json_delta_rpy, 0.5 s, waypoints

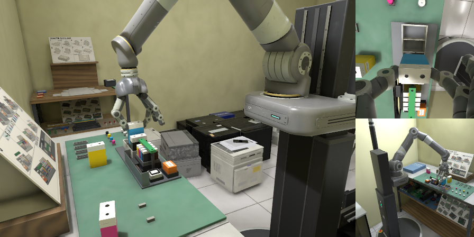R 527 -234 132, -3 -1 -100, -99 -13 3, 49, tips 0 -38 175, 30 94 176, 0 34 178, -30 95 176. Camera 650 628 394, -31 -91 -28, -94 33 -3

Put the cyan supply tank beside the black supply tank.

{"arm": {"position": {"x": 0.9, "y": 0.9, "z": -8.9}, "rotation": {"roll": -0.1, "pitch": -0.1, "yaw": 0.0}, "grip": 0.22, "thumb": {"thumb_x": 0.0, "thumb_y": 35.9, "thumb_z": -12.9}, "index": {"index_x": 0.0, "index_y": -0.1, "index_z": 0.0}, "middle": {"middle_x": 0.0, "middle_y": -51.3, "middle_z": -24.0}, "ring": {"ring_x": 0.0, "ring_y": -0.7, "ring_z": 0.2}}}
